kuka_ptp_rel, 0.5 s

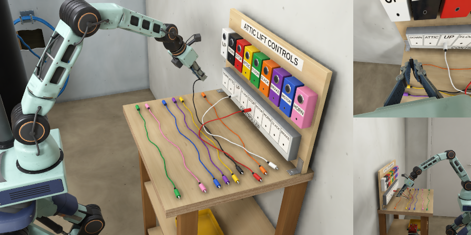R joints -5 28 19 91 -22 25 17, 685 222 131, 58 20 -79, 32 -95 0, 12. Torso joints 269. Base. Camera 159 -1032 823, 27 79 -55, 95 -32 0

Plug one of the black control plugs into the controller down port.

PTP_REL {A1 -14.70, A2 7.96, A3 -15.04, A4 -10.31, A5 -6.34, A6 5.02, A7 22.64}
GRIP(0.0)
